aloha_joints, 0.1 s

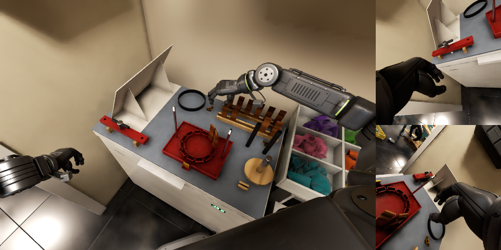R joints 48 67 -56 99 103 -45 -49, 533 -261 262, 22 12 -97, 45 87 21, 28, tips 13 19 104, 20 59 106, 6 60 105, -9 34 55, -18 32 50. L joints 92 71 -123 124 32 -44 71, 453 260 193, 0 0 -100, -98 18 0, 14, tips 12 -26 104, 20 -53 105, 6 -53 106, -9 -33 56, -18 -33 50. Torso joints 909. Base. Head -17 52. Camera 126 -21 721, 58 -17 -79, -29 -96 0
[1.602, 1.236, -2.153, 2.165, 0.554, -0.765, 1.247, 0.18, 0.012, -0.026, 0.104, 0.020, -0.053, 0.105, 0.006, -0.053, 0.106, -0.009, -0.033, 0.056, -0.018, -0.033, 0.050, 0.844, 1.167, -0.973, 1.728, 1.795, -0.778, -0.861, 0.34, 0.013, 0.019, 0.104, 0.020, 0.059, 0.106, 0.006, 0.060, 0.105, -0.009, 0.034, 0.055, -0.018, 0.032, 0.050, 0.909, 0.000, 0.000, 0.000, -0.290, 0.913]

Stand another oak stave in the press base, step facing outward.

[1.602, 1.237, -2.153, 2.167, 0.552, -0.766, 1.248, 0.18, 0.012, -0.025, 0.105, 0.020, -0.053, 0.105, 0.006, -0.052, 0.106, -0.009, -0.033, 0.056, -0.017, -0.033, 0.050, 0.874, 1.263, -0.961, 1.749, 1.732, -0.760, -0.626, 0.34, 0.013, 0.019, 0.104, 0.020, 0.059, 0.105, 0.005, 0.060, 0.105, -0.009, 0.033, 0.055, -0.018, 0.032, 0.050, 0.909, 0.000, 0.000, 0.000, -0.288, 0.913]
